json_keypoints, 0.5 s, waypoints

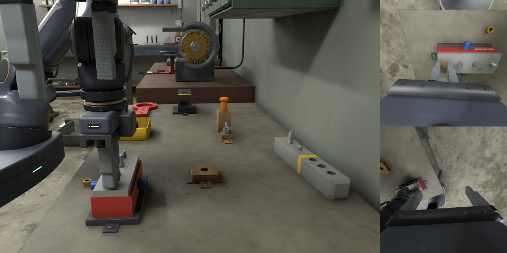R 530 -251 273, 0 0 -100, 0 -100 0, 110. L 466 -90 80, 0 0 -100, -21 98 0, 16. Camera 722 -527 313, -25 93 -28, 97 26 -1
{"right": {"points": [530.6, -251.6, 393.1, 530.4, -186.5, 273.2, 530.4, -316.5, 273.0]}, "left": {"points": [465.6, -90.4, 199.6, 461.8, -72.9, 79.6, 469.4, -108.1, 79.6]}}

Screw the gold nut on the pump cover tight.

{"right": {"points": [530.4, -251.7, 393.0, 530.3, -186.7, 273.1, 530.3, -316.7, 273.0]}, "left": {"points": [465.8, -90.9, 199.9, 471.0, -68.0, 79.9, 460.2, -113.5, 79.9]}}
